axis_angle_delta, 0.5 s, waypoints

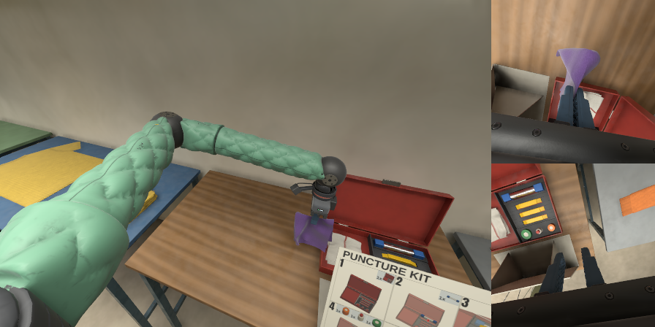R 627 -562 357, 0 0 -100, -4 -100 0, 26. L 634 -38 222, 0 1 -100, 100 1 0, 3. Base. Camera 139 29 757, 77 29 -56, 35 -94 0

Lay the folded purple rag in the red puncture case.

right position: 0.0 0.0 0.0
left position: 0.9 -14.4 -2.9; rotation: -0.67 -0.18 -0.72 0.9; gripper: 0.0
base: 0.0 0.0 0.0
